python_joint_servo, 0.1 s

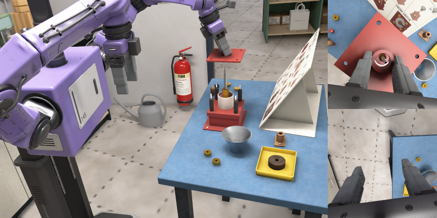R joints 154 45 71 110 95 128 -163, 340 -153 368, 0 0 -100, 0 100 0, 66. L joints 148 42 47 96 -42 -94 -90, 560 268 292, 35 14 -92, 38 -93 0, 37. Torso joints 668. Base. Camera 634 -855 710, -24 83 -50, 97 22 -11
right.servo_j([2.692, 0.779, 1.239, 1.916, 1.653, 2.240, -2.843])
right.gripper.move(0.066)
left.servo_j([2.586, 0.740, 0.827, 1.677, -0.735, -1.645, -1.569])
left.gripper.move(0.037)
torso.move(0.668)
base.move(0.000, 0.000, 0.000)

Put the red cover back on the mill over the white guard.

right.servo_j([2.690, 0.779, 1.241, 1.917, 1.654, 2.237, -2.839])
left.servo_j([2.554, 0.740, 0.836, 1.739, -0.787, -1.596, -1.518])
left.gripper.move(0.027)
